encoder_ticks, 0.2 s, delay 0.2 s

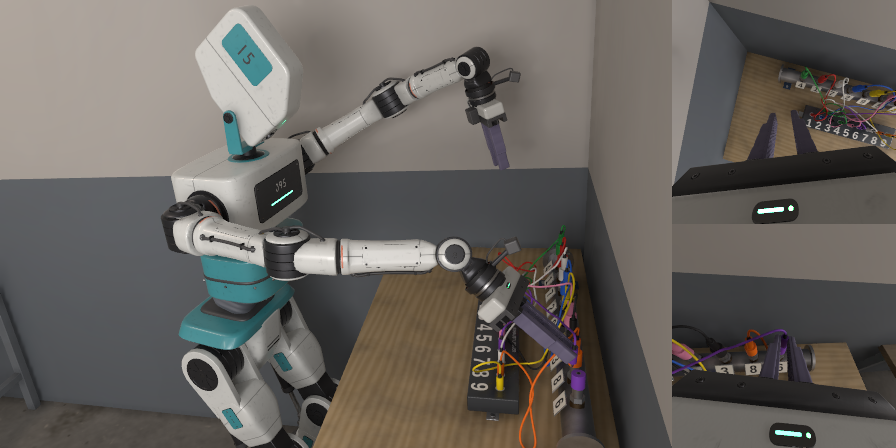R joints 91 17 -97 39 -110 42 -145, 836 -218 994, 77 0 -64, 0 -100 1, 12. L joints 119 30 -97 56 94 -103 58, 605 303 1159, 21 14 -97, 56 -83 0, 27. Torso joints 343. Base. Camera 942 -1180 1659, -45 81 -39, 89 44 -11
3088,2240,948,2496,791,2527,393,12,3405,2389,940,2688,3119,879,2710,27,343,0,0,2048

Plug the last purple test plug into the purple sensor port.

3073,2233,953,2472,789,2482,376,0,3405,2389,940,2687,3119,879,2709,27,343,0,0,2048
